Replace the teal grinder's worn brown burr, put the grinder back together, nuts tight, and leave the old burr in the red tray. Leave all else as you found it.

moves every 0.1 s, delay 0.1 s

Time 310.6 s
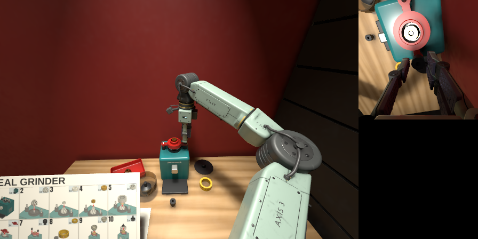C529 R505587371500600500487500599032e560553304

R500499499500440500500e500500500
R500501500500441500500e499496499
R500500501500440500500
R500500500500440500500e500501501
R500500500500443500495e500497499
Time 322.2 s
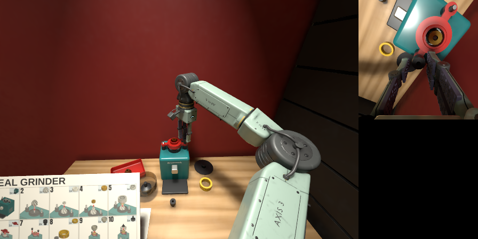C528 R505587371500600500428500569032e560553304

R500500500500443500495e500504502
R500500500500452500500
R500500500500465500485
R500500500500493500500
R501500500500521500500
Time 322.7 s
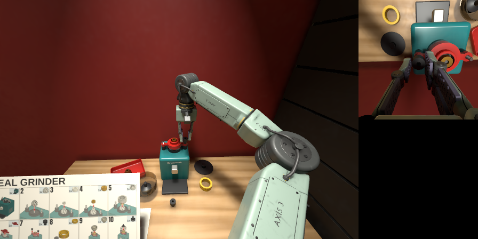C528 R505587371500600500400500496024e560555305

R501500500500540500500
R500500500500550500492
R500500500500554500500e498484494
R501500500500555500500
R501500500500556500500
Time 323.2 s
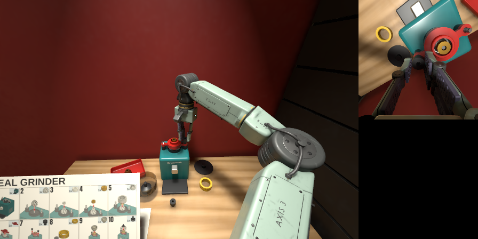C528 R505587371500600500426500568023e559549302

R501500500500555499500
R501500500500554499500
R501500500500555500500e499495498
R501500500500555500500
R501500500500556500500e499500501
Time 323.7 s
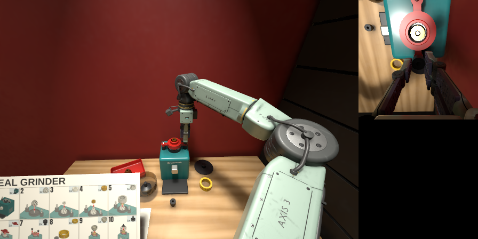C528 R505587370500600500520500598023e559543300

R501500500500555500500e500503502
R501500500500555500500e499499500
R501500500500554500500e500500501
R501500500499555500500
R501500500499554500500e500501501
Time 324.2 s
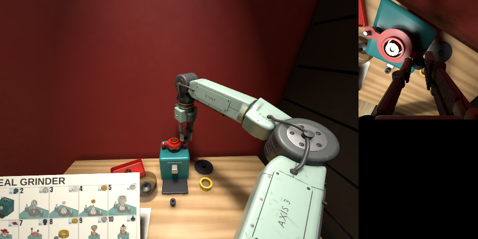C528 R504587371500600500597500524023e558543300

R502500500500555500490e501502500
R501500500500555500500e501505502
R501500500500555500500
R501500500500554500500e500500500
R501500500500554500500e501503501
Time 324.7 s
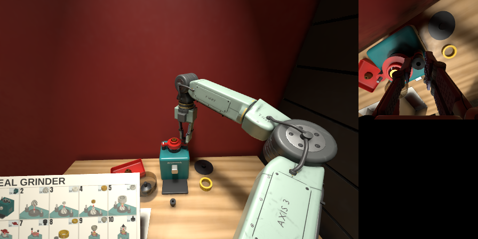C528 R505587371500600500570500429023e558544300

R501500500500554500500e500499500
R501500499500553500500e501501500
R501500499500549500500
R501500499500542500500
R501500499499534500500
